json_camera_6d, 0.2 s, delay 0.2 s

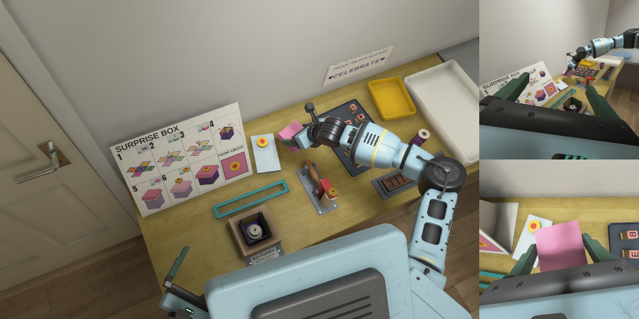R 190 -86 1300, -37 -4 93, 77 -56 29, 87. L -70 235 852, 38 -77 51, 85 51 14, 110. Camera 1236, 2 -44 -90
{"right": {"position": [0.190, -0.086, 1.300], "rotation": [-0.513, -0.825, -0.237, 0.774, -0.564, 0.288], "gripper": 0.087}, "left": {"position": [-0.070, 0.235, 0.852], "rotation": [0.366, -0.378, -0.850, 0.848, 0.512, 0.137], "gripper": 0.110}}

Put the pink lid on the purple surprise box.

{"right": {"position": [0.149, -0.008, 1.251], "rotation": [-0.459, -0.861, -0.217, 0.822, -0.505, 0.265], "gripper": 0.084}, "left": {"position": [-0.070, 0.235, 0.852], "rotation": [0.366, -0.379, -0.850, 0.848, 0.512, 0.137], "gripper": 0.110}}
